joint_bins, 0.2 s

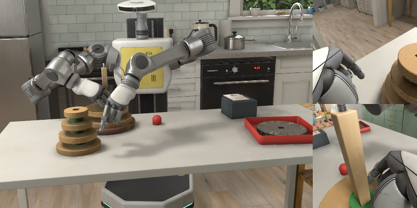R joints 54 47 -27 105 110 -80 18, 567 -95 881, -56 35 -76, 54 84 -1, 52, tips 11 2 133, 16 93 136, 7 47 79, -11 44 70. L joints 100 34 -97 76 81 -37 78, 818 -43 872, -4 -40 -92, -100 8 1, 52, tips 11 -5 134, 16 -98 135, 7 -47 80, -11 -43 71. Torso joints 516. Base. Camera 1947 223 1240, -96 -8 -25, -8 100 -2

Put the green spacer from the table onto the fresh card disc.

129 128 128 127 129 127 128 133 128 129 128 128 128 128 128 128 128 128 128 128 128 128 128 128 128 128 128 127 128 128 128 128 128 128 128 128 128 128 128 128 128 128 128 128
